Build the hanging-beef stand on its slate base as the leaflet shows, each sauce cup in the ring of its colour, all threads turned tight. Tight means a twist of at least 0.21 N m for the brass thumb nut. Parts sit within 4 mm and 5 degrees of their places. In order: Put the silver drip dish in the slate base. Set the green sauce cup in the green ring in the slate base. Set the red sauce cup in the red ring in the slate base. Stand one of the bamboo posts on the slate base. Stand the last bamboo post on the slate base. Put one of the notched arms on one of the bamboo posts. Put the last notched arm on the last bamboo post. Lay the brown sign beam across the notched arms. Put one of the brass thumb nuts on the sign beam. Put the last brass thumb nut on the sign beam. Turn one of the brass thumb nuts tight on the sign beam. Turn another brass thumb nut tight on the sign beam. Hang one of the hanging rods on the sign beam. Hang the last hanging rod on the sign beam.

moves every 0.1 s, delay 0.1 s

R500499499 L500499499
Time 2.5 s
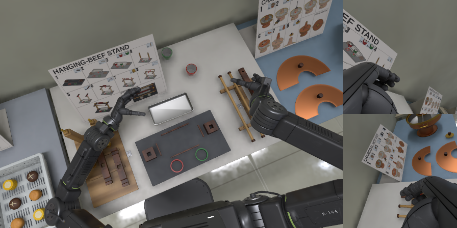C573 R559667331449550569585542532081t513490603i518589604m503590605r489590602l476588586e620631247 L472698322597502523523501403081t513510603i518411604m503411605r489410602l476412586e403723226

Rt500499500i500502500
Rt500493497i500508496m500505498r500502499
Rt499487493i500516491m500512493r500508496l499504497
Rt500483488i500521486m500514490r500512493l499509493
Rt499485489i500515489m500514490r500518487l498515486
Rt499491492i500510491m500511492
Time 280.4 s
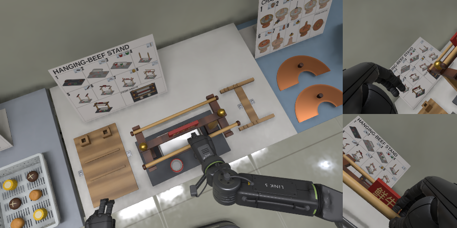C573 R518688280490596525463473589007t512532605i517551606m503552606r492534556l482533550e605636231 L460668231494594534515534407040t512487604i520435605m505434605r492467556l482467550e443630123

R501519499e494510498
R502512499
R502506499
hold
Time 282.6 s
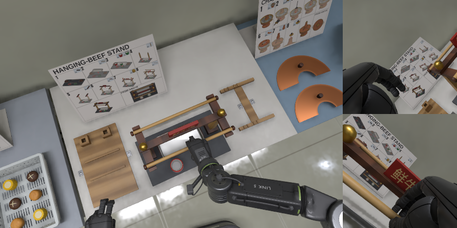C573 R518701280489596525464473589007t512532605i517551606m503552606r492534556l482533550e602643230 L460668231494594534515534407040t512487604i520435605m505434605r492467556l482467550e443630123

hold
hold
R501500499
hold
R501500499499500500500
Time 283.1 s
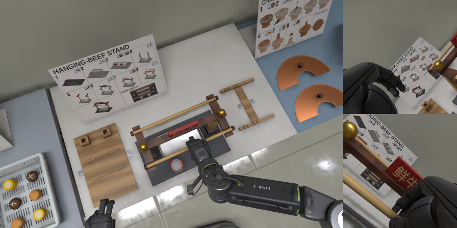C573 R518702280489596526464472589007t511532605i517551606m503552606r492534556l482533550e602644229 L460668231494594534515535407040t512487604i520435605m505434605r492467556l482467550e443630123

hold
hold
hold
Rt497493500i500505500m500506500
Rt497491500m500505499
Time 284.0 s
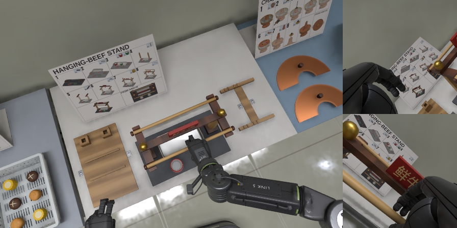C573 R518703280489596525464473590023t509522605i517558606m503559605r492534556l482533550e602644229 L460668231494594534515534407040t512487604i520435605m505434605r492467556l482467550e443630123

Rm501501500
hold
Rt500501500
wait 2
R502492498
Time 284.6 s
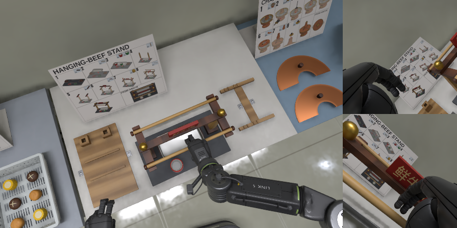C573 R518702280489596525464473590029t507519604i517561605m504561605r492534556l482533550e602644229 L460668231494594534515534407040t512487604i520435605m505434605r492467556l482467550e443630123

R503483497
R505472496e507482504
R510465495e511478506
R525466494501500500500e526477508
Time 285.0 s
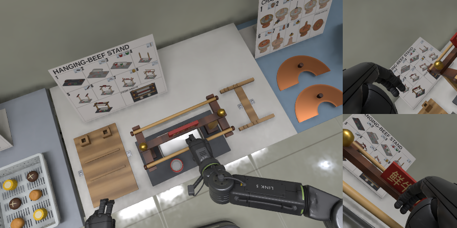C573 R519697279489596525464473589029t507519604i517561605m504561605r492534556l482533550e603641230 L460668231494594534515534407040t512487604i520435605m505434605r492467556l482467550e443630123

R542470494501501500500e543478508
R557476494e555482507
R565481494501501500500e562484503
R569485494e565487499
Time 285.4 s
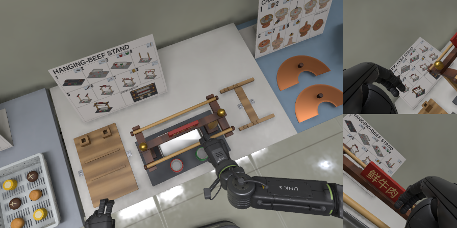C573 R531687278489596526465472589029t507519604i517561605m504561605r492534556l482533550e615634233 L460668231494594534515534407040t512487604i520435605m505434605r492467556l482467550e443630123

R570485495501501500500e567489493
R570486495e565490489
R570486494501501500500e565491484 Le500497502
R570486494e563491479
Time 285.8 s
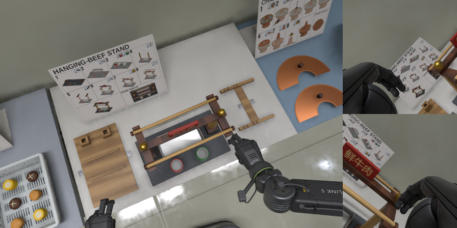C573 R553683277489595528466470589029t507519604i517561605m504561605r492534556l482533550e637630232 L460668231494594534515535407040t512487604i520435605m505434605r492467556l482467550e443630123

R570486494e563492474
R570486495501501500500e562493469
R570486495e560495464
R571486495501501500500e556496460
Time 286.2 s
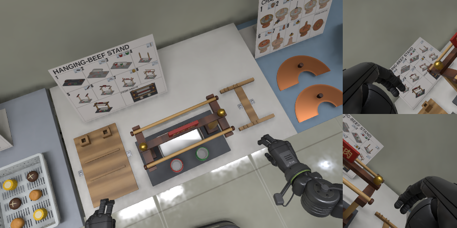C573 R575678276489595529467469589029t507519604i517561605m504561605r492534556l482533550e658627224 L460668231494594534515535407040t512487604i520435605m505434605r492467556l482467550e443629123

R570486495e554498456
R569486495501501500500e550501453
R568487495e545503451
R563488495501501500500e540504451
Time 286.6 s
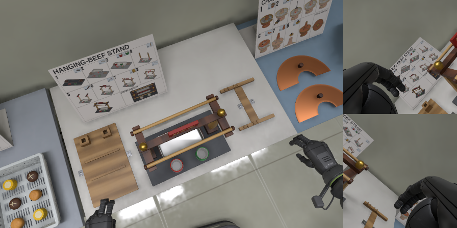C573 R600673275489594531468467589029t507519604i517561605m504561605r492534556l482533550e680627207 L460668231494594534515535407040t512487604i520435605m505434605r492467556l482467550e443629123

R557488495e532505455
R549490495501501501500e525506461
R543491496
R535492497
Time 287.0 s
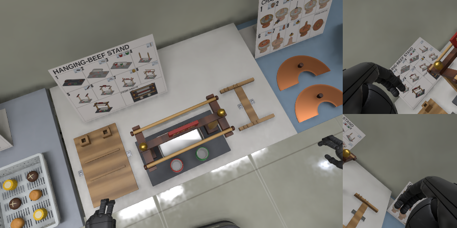C573 R616670274488594532468466589029t507519604i517561605m504561605r492534556l482533550e688628196 L461668231494594534515535407040t512487604i520435605m505434605r492467556l482467550e443630123

R528494498
R518496498
hold
hold
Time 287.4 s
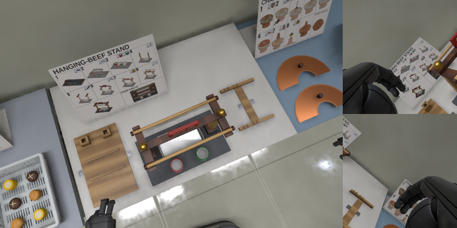C573 R625668273488594532469466589029t507519604i517561605m504561605r492534556l482533550e692630187 L461668231494594534515534407040t512487604i520435605m505434605r492467556l482467550e443629123

R501499499
hold
hold
hold
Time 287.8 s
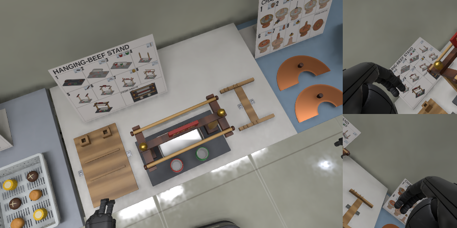C573 R625668274488594532469466589029t507519604i517561605m504561605r492534556l482533550e693630187 L460668231494594534515534407040t512487604i520435605m505434605r492467556l482467550e443629123

hold
hold
hold
hold
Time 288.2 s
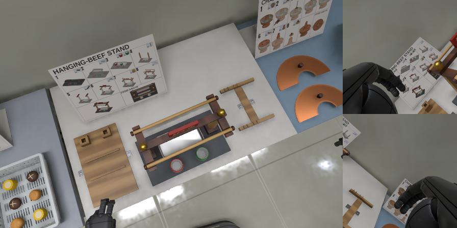C573 R625668274488594532469466589029t507519604i517561605m504561605r492534556l482533550e693630187 L461668231494594534515534407040t512487604i520435605m505434605r492467556l482467550e443629123

done
